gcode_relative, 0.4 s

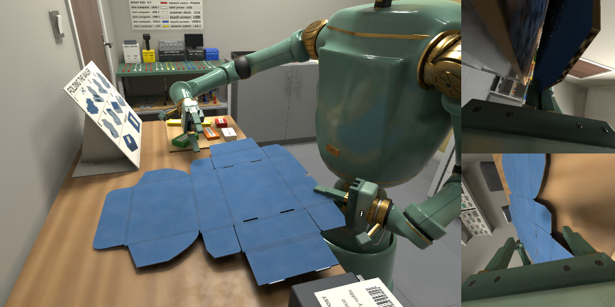R 525 -189 878, -5 88 -48, 2 -47 -88, 90. L 304 151 854, 51 -86 -6, 10 -2 100, 3. Base. Camera 703 612 1258, -30 -83 -47, -94 34 1

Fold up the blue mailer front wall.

T2 G91 G1 X-10.4 Y1.6 Z45.4 A0.5 B5.4 C-0.3 S0.2
